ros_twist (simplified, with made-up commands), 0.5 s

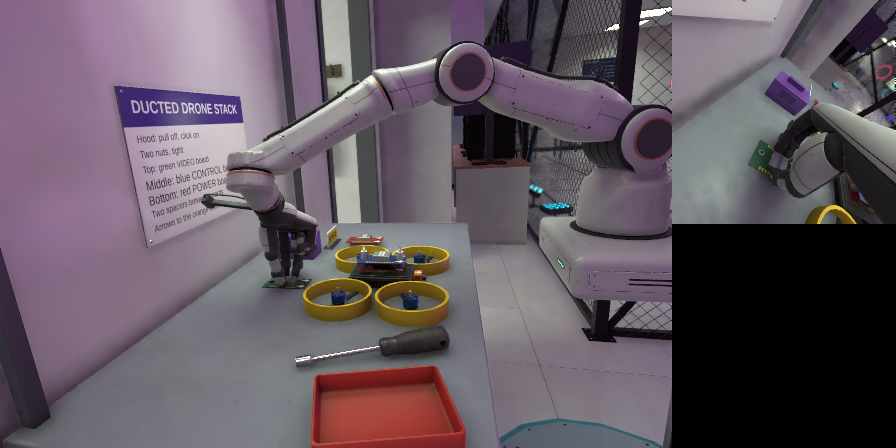R 756 95 885, 0 -3 -100, -2 -100 3, 29, tips 21 39 177, 34 89 179, 9 90 176, -15 61 79, -31 59 72. Base. Camera 383 887 1215, 28 -93 -25, -96 -27 -8

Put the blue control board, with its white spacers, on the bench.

twist: {linear: {x: 0.000, y: 0.001, z: -0.001}, angular: {x: 0.00, y: 0.00, z: 0.00}}
gripper: {position: 0.036}
thumb: {thumb_x: -0.001, thumb_y: -0.001, thumb_z: 0.000}
index: {index_x: 0.000, index_y: 0.015, index_z: -0.001}
middle: {middle_x: 0.000, middle_y: 0.007, middle_z: 0.002}
ring: {ring_x: 0.001, ring_y: -0.003, ring_z: 0.005}
little: {little_x: -0.002, little_y: -0.001, little_z: 0.003}
cmd_vel: {linear: {x: 0.000, y: 0.000}, angular: {z: 0.000}}
